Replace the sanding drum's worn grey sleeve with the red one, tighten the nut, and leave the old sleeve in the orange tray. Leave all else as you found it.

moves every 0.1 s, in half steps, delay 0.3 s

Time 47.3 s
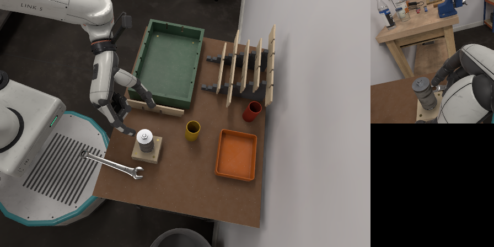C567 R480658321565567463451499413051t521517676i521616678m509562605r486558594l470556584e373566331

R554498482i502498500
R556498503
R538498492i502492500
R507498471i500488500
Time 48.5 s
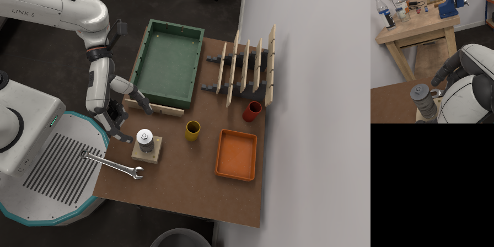C567 R477658317566566464452500412051t521517676i521616678m509562605r486558594l470556584e370565328

R522500453
R538498456
R554498482i502498501
R556498505
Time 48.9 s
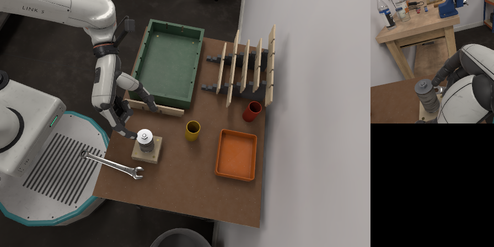C567 R482658315565567463451500413052t521517676i520618677m509562605r486558594l470556584e374566330

R537500494i502492501
R507500471i501488500
R460498471i500492500
R424496494i499499499
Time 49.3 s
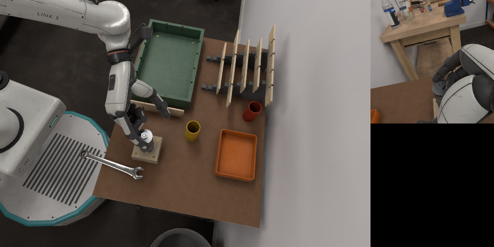C567 R491658313565567464451500413055t521516676i522624678m509562605r486558594l470556584e379568331

R422496530i499502500
R444498558i499503500
R486500561
R517500545
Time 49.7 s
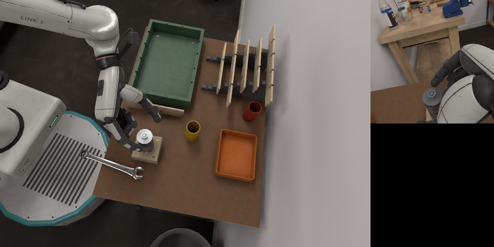C567 R482658310565567464452500412050t521516676i522614678m509562605r486558594l470556584e373566328

R523500506
R515500470
R522500453
R539498458
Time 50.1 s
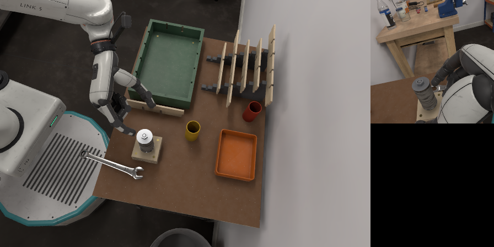C567 R480658321565567464452500413051t521517676i521616678m509562605r486558594l470556584e373566331

R554498482
R554498505i502495500
R535500494i502492500
R509500471i501488500
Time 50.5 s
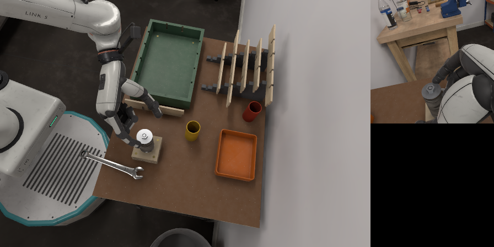C567 R486658312565567463451500413054t521517676i520622678m509562605r486558594l470556584e375567330

R462498473i500492500
R427496488i499499500
R443496499i499502500
R480498499i499503500
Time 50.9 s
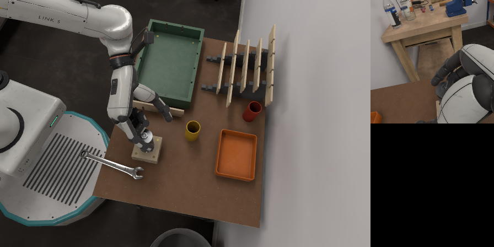C567 R491658309565567464452500412051t521516676i522615678m509562605r486558594l470556584e380568331

Ri500502500
R498500498
R493500505
R477498531
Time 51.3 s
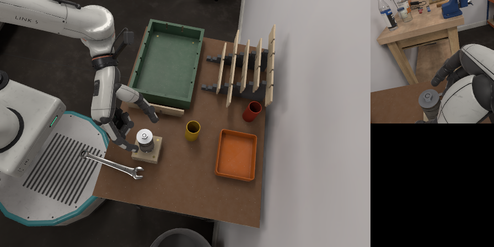C567 R482658309566567464452500412051t521517676i521616678m509562605r486558594l470556584e371566328

R464498557
R486498561
R515500545
R523500506
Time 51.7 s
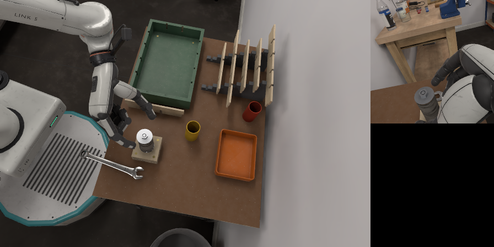C567 R479658313565567464452500412051t521517676i521616678m509562605r486558594l470556584e370566328

R517500468
R522498451
R538498456
R554500482
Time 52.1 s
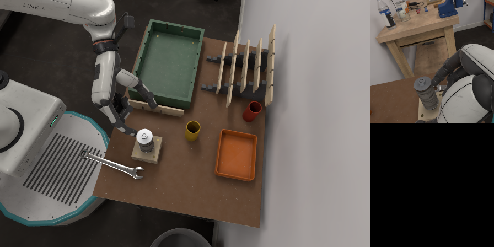C567 R480658319565567463451499413051t521517676i521616678m509562605r486558594l470556584e374566331

R554498505
R535498494i501491501
R507498471i500488501
R460498473i500491500
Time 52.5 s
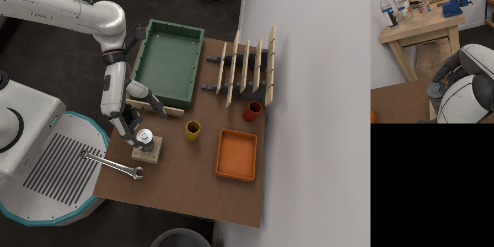C567 R489658313564567464451500413056t521517676i521625678m509562605r486558594l470556584e377567331

R424496494i500499500
R422496528i500502499
R444498556i500504500
R484500560
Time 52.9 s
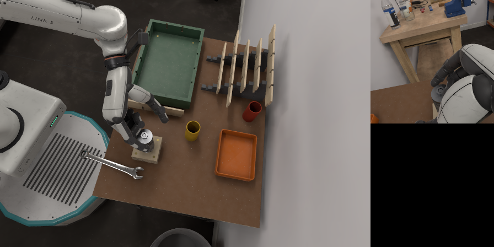C567 R486658309565567464452500412050t521516676i522613678m509562605r486558594l470556584e377567330

R517500545
R523500506
R515500470
R522498453
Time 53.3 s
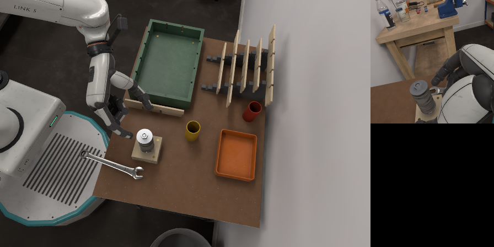C567 R478657320566566464452500412051t521517676i522617678m509562605r486558594l470556584e370566329

R540498456
R554500482
R554500505i501494500
R535498494i501491500
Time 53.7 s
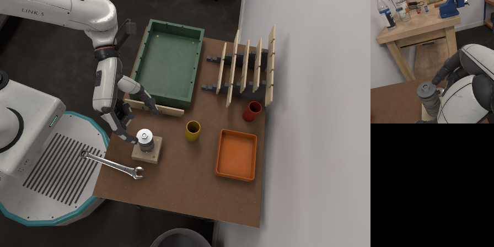C567 R483657314565567463451500413053t521517676i521620678m509562605r486558594l470556584e373566330

R507498471i500488500
R460498473i499491500
R424496494i499499500
R422496528i500503500
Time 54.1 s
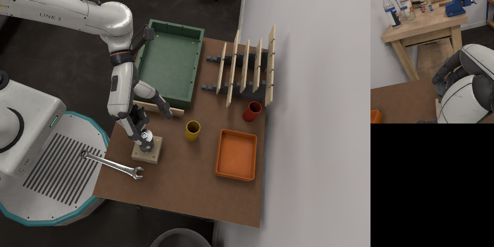C567 R492658311565567464451499413052t521516676i522617678m509562605r486558594l470556584e380568331

R446498556i500504500
R486500561
R517500545
R523502506
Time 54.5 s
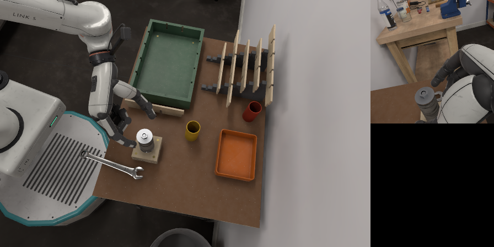C567 R478657313566566464452500412051t521517676i521615678m509562605r486558594l470556584e370565328

R515500470
R522498453
R537498458
R554500482
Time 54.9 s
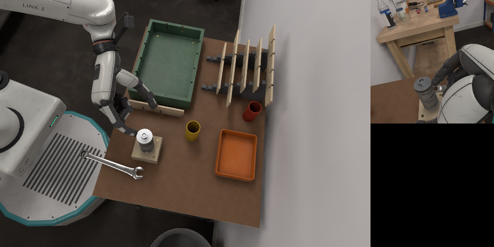C567 R480658319565567463451499413051t521517676i521616678m509562605r486558594l470556584e373566331

R554500505i502495500
R536498492i501492500
R507498471i500489500
R460498473i500493500
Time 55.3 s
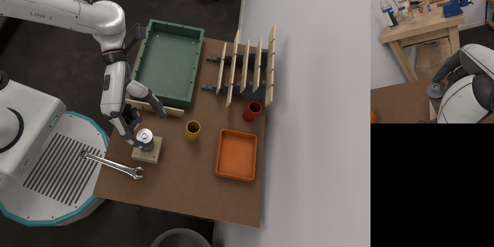C567 R489658312565567464451500413055t521517676i521624678m509562605r486558594l470556584e377567330

R427496490i499500500
R443496499i499502500
hold
Ri500502500
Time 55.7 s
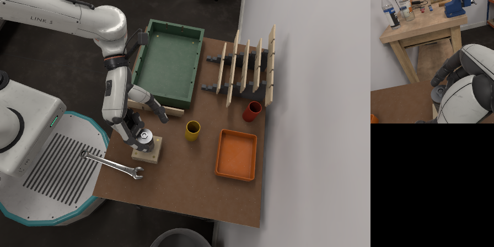C567 R486658309565567464452500412050t521516676i522613678m509562605r486558594l470556584e377567330

hold
R498498498t500503500i500497499
R499498496501506504500t500506496i500491489
R501498496505514507500t501510487i501490488
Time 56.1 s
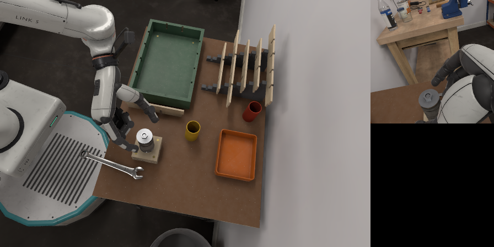C567 R482658309565567464452500412051t521517676i521616678m509562605r486558594l470556584e371566328

R505498497511520510500t500507491i500495491
R507498495512526514500t500500498i500498495
R507498493512528516500t500501496
R508498491514528516500t502509491i503488491
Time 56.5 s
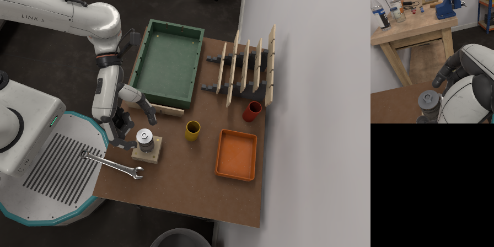C567 R482658308560570461446500416037t522526669i522606667m509562605r486558594l470556584e373566329

R506498491514530514500t502509487i502495493
R506500491512528514500t500500497i500503501
R505504493510522512500t498495503i498507504
R503508492509518510500t498495504
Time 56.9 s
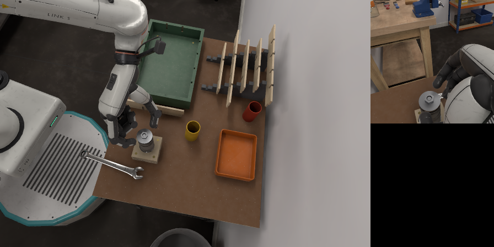C567 R482658307542580458429500430028t523531661i523599660m509562605r486558594l470556584e384569331

R501514494503510505500t499498502i499501501
R498518498t498500500
R496512499500500500500i500501501
Rt501500500
